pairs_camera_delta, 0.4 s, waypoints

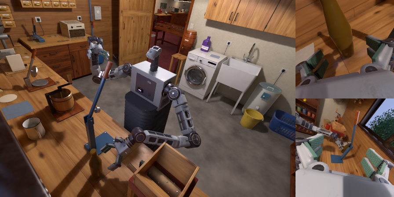R -345 -293 1053, 41 72 -56, -82 1 -58, 112. L -237 352 842, -79 60 -12, -52 -56 65, 112. Camera 908, 12 -80 -59

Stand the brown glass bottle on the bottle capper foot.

R: position x=+0 y=+0 z=+0 | L: position x=-1 y=+3 z=+3 rotation rx=-0.2 ry=+0.0 rz=+0.0 grip=-11
